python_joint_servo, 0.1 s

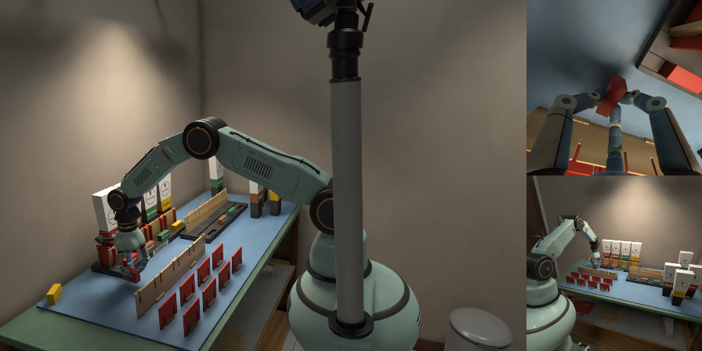R joints -1 56 70 0 48 97, 613 14 63, -1 0 -100, -10 -99 0, 17, tips 0 -22 147, 11 9 145, -11 8 145. Torso joints 303. Base. Camera -99 828 693, 30 -91 -29, -95 -32 1
arm.servo_j([-0.021, 0.971, 1.230, 0.001, 0.845, 1.691])
arm.gripper.move(0.017)
arm.move_thumb(0.000, -0.022, 0.147)
arm.move_index(0.011, 0.009, 0.145)
arm.move_middle(-0.011, 0.008, 0.145)
torso.move(0.303)
base.move(0.000, 0.000, 0.000)

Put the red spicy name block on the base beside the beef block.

arm.servo_j([0.070, 0.944, 1.272, 0.011, 0.839, 1.368])
arm.gripper.move(0.002)
arm.move_thumb(0.000, -0.003, 0.138)
arm.move_index(0.007, -0.004, 0.140)
arm.move_middle(-0.007, -0.007, 0.140)
